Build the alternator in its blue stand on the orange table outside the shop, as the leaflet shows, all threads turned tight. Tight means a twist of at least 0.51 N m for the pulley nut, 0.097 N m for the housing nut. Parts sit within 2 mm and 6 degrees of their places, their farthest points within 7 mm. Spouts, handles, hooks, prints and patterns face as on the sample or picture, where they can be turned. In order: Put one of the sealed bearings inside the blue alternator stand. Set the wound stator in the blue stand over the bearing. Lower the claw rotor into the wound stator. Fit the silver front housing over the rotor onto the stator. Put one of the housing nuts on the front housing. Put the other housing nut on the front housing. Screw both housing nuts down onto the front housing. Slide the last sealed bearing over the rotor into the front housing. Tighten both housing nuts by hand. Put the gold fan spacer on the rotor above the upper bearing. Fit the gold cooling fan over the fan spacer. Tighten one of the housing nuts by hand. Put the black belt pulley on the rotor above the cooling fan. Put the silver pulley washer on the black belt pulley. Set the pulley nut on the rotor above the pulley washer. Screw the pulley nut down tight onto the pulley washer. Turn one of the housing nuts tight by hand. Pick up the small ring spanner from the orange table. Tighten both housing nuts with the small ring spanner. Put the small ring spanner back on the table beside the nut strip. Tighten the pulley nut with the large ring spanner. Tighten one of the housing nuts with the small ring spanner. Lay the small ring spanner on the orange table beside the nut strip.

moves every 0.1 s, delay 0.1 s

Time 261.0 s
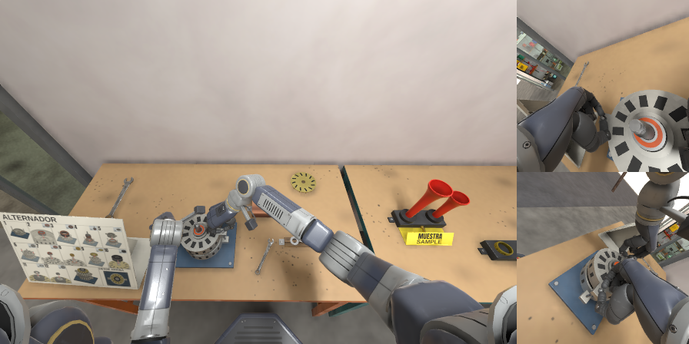C550 R469674326499600500405499470000t517535607i518557609m506543574r490540566l479539560e550620286 L428674325500600500566500425000t517465607i518442608m507457574r490460566l478461559e452633227 E500550

Rt502512493i503488491m500500498r500500498l500500498 L501500499m500500499r500500499l500500499
Rt502521487i504482485m500500497r500500497l501500497 Lt501495498i501505497m500500498r500500498l500500498
Rt503522486i505480484m500500497r500500497 Lm500500497
Rt503524485i505478483m500500497r500500497l501501497 Lt501494498i501507497r500499498l501499498
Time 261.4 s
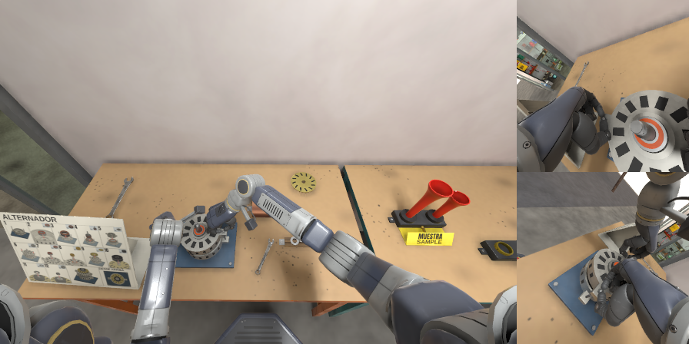C550 R469674326499600500405499470000t518534606i519555609m506544572r490540564l479539558e551620286 L428674325500600500566500425001t518466606i519443608m507457573r490460565l478461558e452633227 E500550

Rm500500497r500500497 Li501507496m500500498r500499498
Rt503524484m500500497r500500497l500500498 Lt501493497i501508496
Ri505477482m500500497r500500497l500500498 Li502509495m500500499r500500499l500500499
Lt501492496m500500499r500500499
